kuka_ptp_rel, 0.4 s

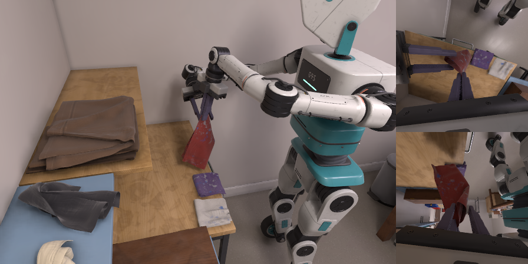R joints 56 36 -44 66 -65 94 109, 507 -128 1011, -22 84 -50, -97 -17 14, 42. L joints 96 -2 -84 67 -95 91 -78, 526 -74 1051, 18 -5 -98, -53 84 -14, 3. Torso joints 409. Base. Camera 656 825 1575, -10 -83 -55, -99 10 3

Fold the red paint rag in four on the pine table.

R: PTP_REL {A1 -0.24, A2 -0.05, A3 -0.10, A4 0.37, A5 -0.08, A6 -0.39, A7 0.12}
R: GRIP(31.7)
